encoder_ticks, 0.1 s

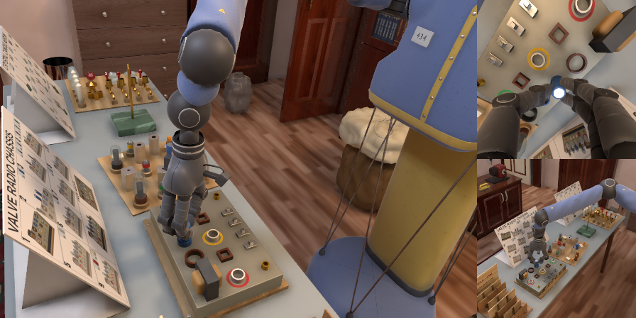R joints 101 6 -115 74 -68 16 120, 887 77 102, 3 2 -100, 78 62 3, 11, tips 0 -17 176, 15 15 177, -15 18 178. Torso joints 690. Base. Camera 1089 616 651, -42 -72 -55, -89 46 8
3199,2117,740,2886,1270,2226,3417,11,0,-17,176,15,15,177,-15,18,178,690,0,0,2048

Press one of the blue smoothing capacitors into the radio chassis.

3200,2118,741,2888,1269,2227,3417,0,0,5,165,15,-2,170,-15,-1,171,690,0,0,2048
